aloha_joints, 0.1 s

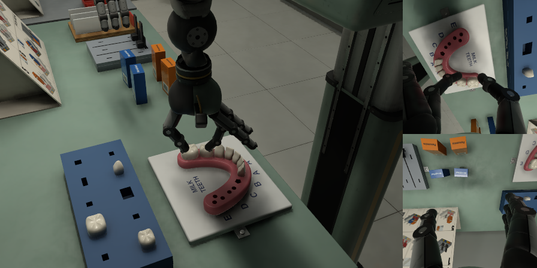R joints -38 130 39 124 -67 21 64, 442 -301 271, 0 0 -100, 0 100 0, 126, tips 0 -75 145, 23 74 147, 0 74 147, -23 74 147. L joints 102 15 -116 120 -64 0 -11, 383 47 118, -3 1 -100, 92 -38 -3, 29, tips 0 24 145, 23 -102 130, 0 -23 147, -23 -101 131. Torso joints 831. Base. Camera 633 580 599, -35 -71 -61, -90 44 0
[1.776, 0.264, -2.031, 2.086, -1.123, 0.005, -0.192, 0.23, 0.000, 0.024, 0.145, 0.023, -0.102, 0.130, 0.000, -0.023, 0.147, -0.023, -0.101, 0.131, -0.665, 2.274, 0.679, 2.160, -1.163, 0.373, 1.118, 1.00, 0.000, -0.075, 0.145, 0.023, 0.074, 0.147, 0.000, 0.074, 0.147, -0.023, 0.074, 0.147, 0.831, 0.000, 0.000, 0.000]

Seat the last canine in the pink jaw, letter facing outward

[1.757, 0.213, -2.014, 1.890, -1.132, 0.068, -0.203, 0.23, 0.000, 0.024, 0.145, 0.023, -0.102, 0.130, 0.000, -0.022, 0.147, -0.023, -0.103, 0.129, -0.663, 2.272, 0.679, 2.162, -1.164, 0.373, 1.118, 1.00, 0.000, -0.075, 0.145, 0.023, 0.074, 0.147, 0.000, 0.074, 0.147, -0.023, 0.074, 0.147, 0.831, 0.000, 0.000, 0.000]
